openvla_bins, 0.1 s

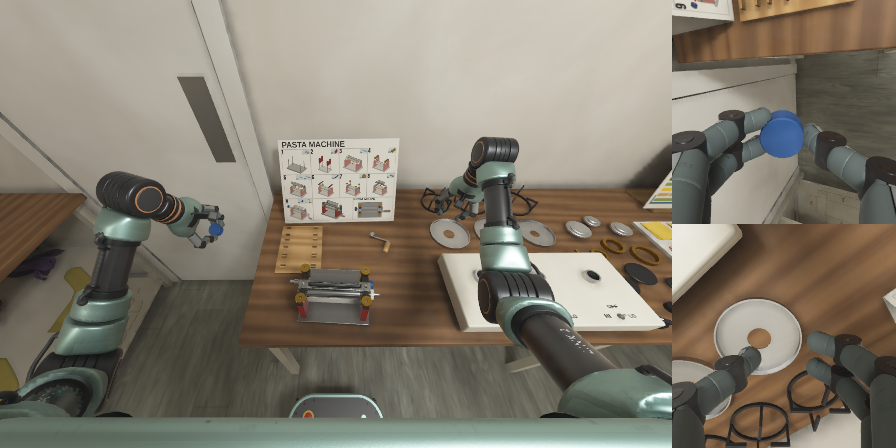R 359 -34 719, 0 55 84, -82 -47 31, 34, tips 0 -26 146, 12 25 146, -12 25 147. L -329 15 621, 10 28 95, -9 96 -27, 21, tips 0 20 145, 12 -17 146, -12 -19 145. Base. Head 0 49. Camera 671, 0 -65 -76

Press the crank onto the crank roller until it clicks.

128 128 128 128 122 119 69 128 128 128 128 128 128 128 128 128 128 128 128 128 128 128 12 128 128 128 128 128 128 128 128 128 128 128 128 128 128
